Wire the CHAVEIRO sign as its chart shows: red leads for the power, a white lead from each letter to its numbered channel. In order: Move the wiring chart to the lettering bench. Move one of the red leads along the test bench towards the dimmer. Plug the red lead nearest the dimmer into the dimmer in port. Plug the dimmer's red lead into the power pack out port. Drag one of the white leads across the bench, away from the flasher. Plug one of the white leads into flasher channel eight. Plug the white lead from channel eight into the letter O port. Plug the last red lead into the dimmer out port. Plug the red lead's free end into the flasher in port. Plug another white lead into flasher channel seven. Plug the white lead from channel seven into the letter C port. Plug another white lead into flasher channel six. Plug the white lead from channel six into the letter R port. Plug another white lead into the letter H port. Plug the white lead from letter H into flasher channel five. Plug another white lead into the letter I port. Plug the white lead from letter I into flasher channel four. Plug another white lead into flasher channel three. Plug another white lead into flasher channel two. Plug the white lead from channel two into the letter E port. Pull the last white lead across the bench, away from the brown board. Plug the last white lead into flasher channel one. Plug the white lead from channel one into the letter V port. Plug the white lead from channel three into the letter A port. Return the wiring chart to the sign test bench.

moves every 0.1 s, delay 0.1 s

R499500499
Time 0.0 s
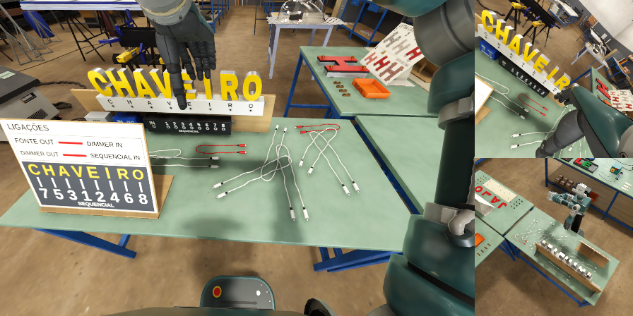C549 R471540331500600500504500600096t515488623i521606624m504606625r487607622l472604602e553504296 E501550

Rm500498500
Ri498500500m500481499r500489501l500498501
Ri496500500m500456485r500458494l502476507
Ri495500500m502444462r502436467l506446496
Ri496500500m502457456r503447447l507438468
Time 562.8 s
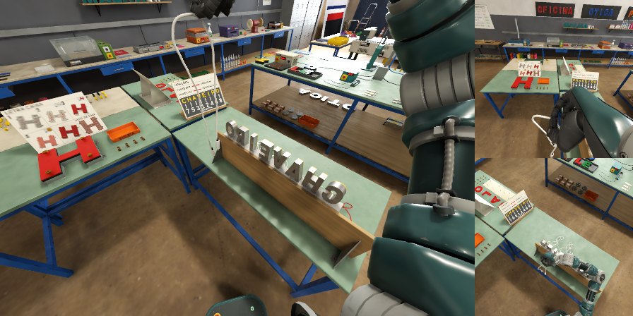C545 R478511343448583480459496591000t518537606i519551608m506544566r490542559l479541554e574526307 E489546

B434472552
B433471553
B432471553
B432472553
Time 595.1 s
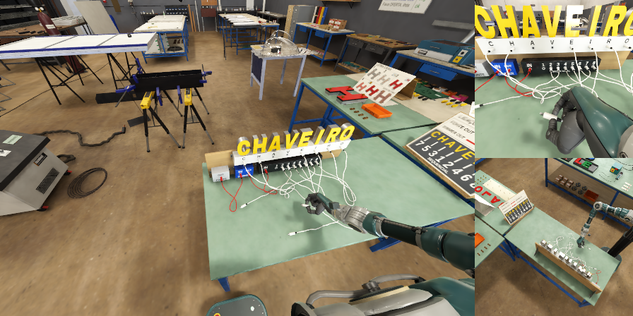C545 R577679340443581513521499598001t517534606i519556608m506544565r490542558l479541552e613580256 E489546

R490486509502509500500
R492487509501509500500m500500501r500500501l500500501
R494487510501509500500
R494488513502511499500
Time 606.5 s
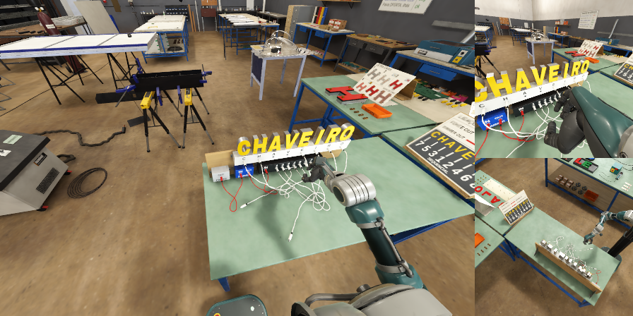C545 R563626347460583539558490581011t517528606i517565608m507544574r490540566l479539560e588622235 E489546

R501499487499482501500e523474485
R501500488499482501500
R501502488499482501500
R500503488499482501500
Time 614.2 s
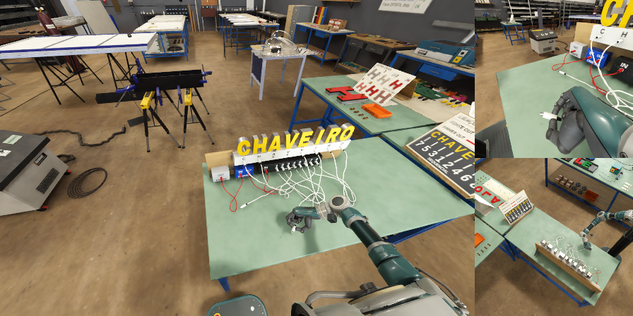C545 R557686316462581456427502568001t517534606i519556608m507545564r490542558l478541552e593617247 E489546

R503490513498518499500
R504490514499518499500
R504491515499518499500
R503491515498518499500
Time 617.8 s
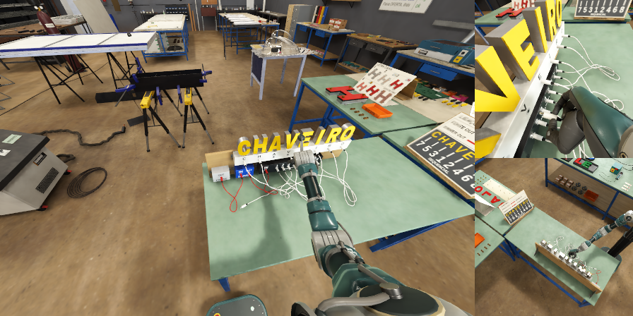C545 R571664394466577554594529517001t517534607i519556608m507545565r490542558l478541552e560628280 E489546

Rm500500501
hold
R498500502499500500500
R497501506497500499500
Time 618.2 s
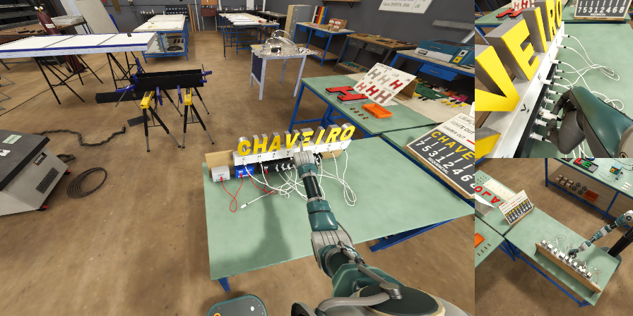C545 R571664394466577554594529517001t517534607i519556608m507545565r490542558l478541552e560628280 E489546

R496502510496500499500
R495501513495500499500
R496500510
R498499504
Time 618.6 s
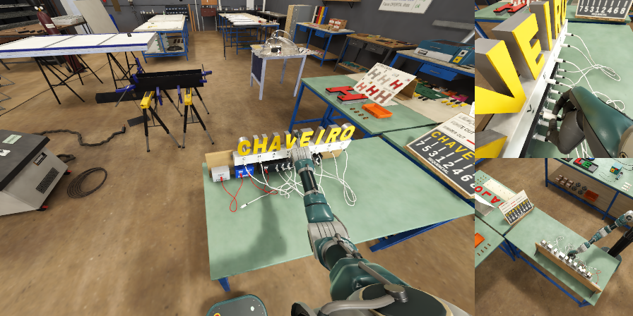C545 R570665399467581549594530515001t517534607i519556608m507545565r490542558l478541552e558624287 E489546

hold
hold
hold
R499498500
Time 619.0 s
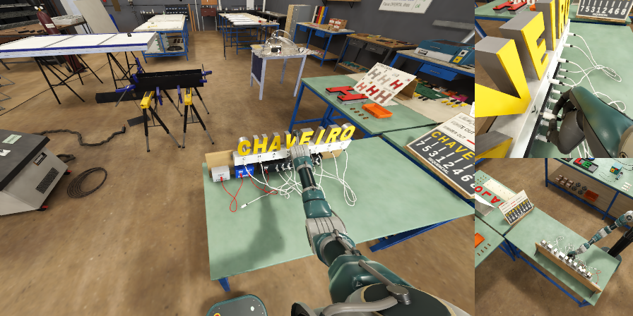C545 R570665400467581548594529515001t517534607i519556608m507545565r490542558l478541552e557623289 E489546

R499498501
R499498502
R499499502
R498499503
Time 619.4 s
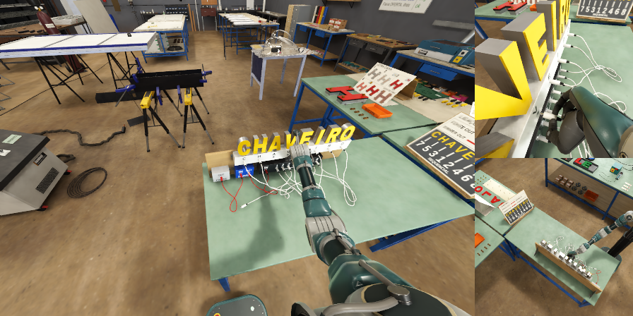C545 R570665401467581548594529515001t517534607i519556608m507545565r490542558l478541552e557623289 E489546

R498499503
hold
R499498500500500500500t500504498i501495497m500500499
Rt500505498i501494497r500501499
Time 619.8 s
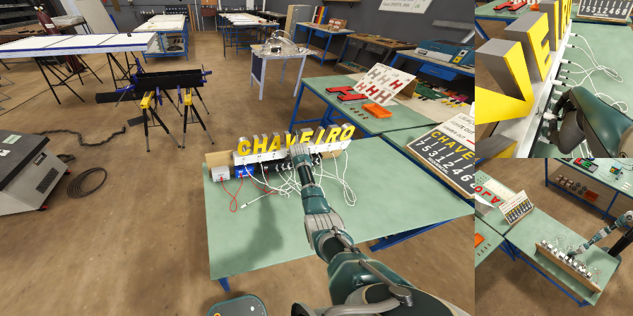C545 R569665402467581548594529515001t517534606i519556608m507545565r490542558l478541552e556622291 E489546

Rt501506497m500500498l500501499
Rt501507497i501492496r500501498
R498498500i501492495
R498498501m500500499
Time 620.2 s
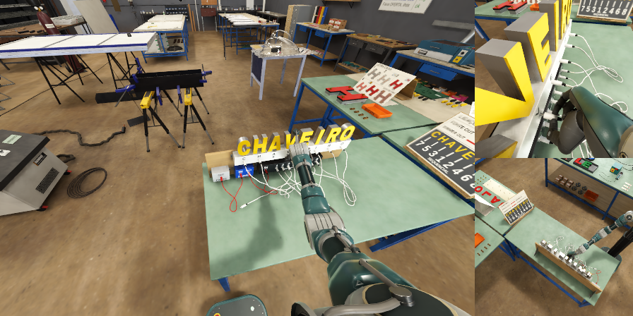C545 R569665402467581548594530515001t516534606i519556608m507545564r490543557l478542552e556622291 E489546

hold
hold
hold
R499498499
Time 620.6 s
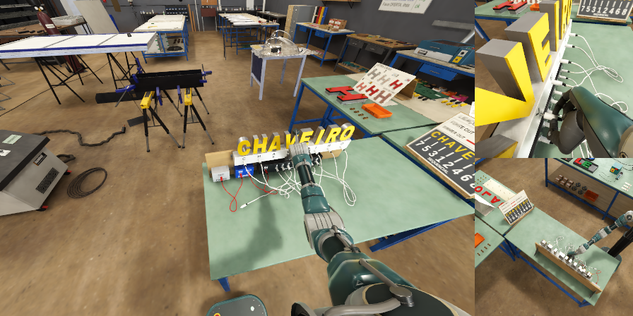C545 R569665403467581548594530515001t516534606i519556608m507545563r490543556l478542551e556622292 E489546

hold
hold
hold
R499499496
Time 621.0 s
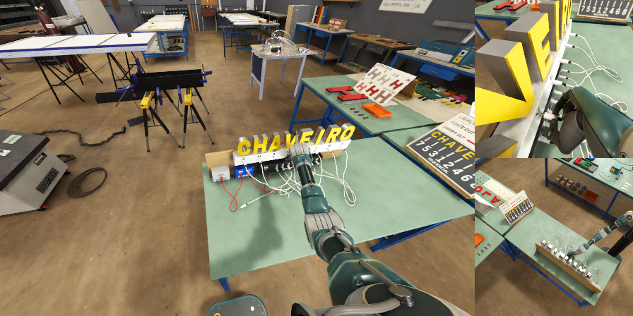C545 R569665402467581548594530515001t516534606i519555608m507545563r490543556l478542551e556622291 E489546

R500499492
R500501492t502506497i502493496
R500502495t501504498i501495497
R500502498t501503499i501496498m500500501
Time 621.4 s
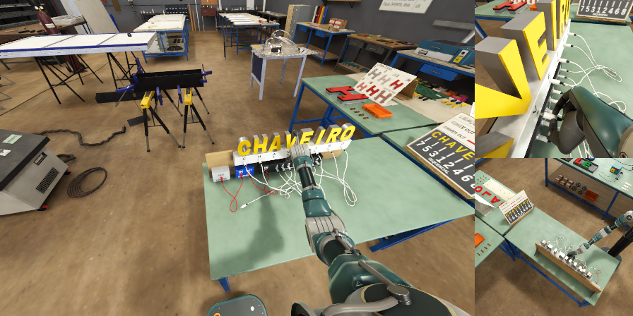C545 R570665400467581548594529515001t517534606i519555608m507545563r490543556l478542551e557623289 E489546

Rr500500501l501499501
R499499499m500500502
hold
hold
R499499500
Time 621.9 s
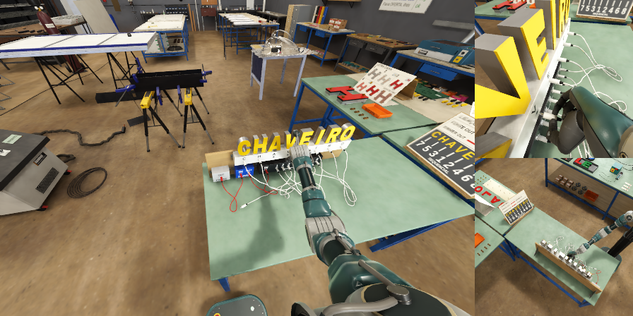C545 R570666400467581548594530515001t517534607i519556608m507545565r490543557l479541552e557623289 E489546

R499499503
R498499505
R498499504
hold
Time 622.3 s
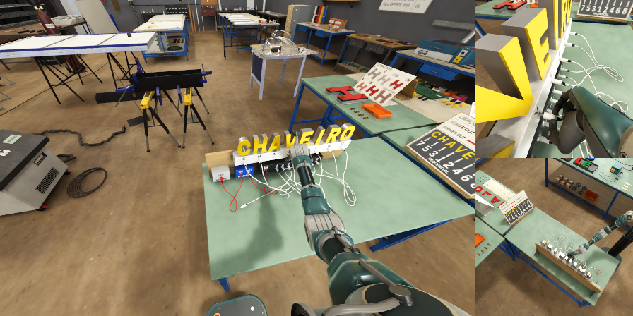C545 R569666402467581548594530515001t517534607i519556608m507545565r490543557l479541552e556622290 E489546

hold
Rt501504498
Rm500500499
hold
R498497500
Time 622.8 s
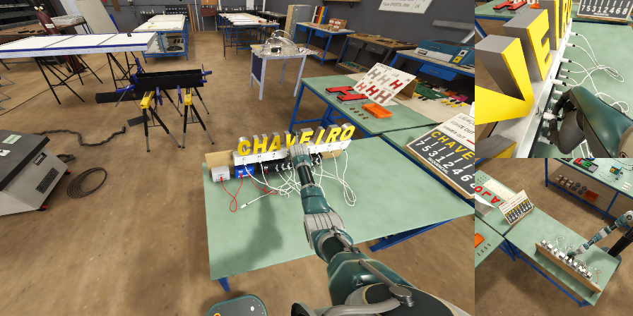C545 R569666402467581548594530515001t516534607i519556608m507545565r490543557l479541552e556622291 E489546

R498495500t501505498i501495497
R498494500i501494497r500500499l500500499
R497494500t501506497i501493496m500500499l500501499
Rt501507497
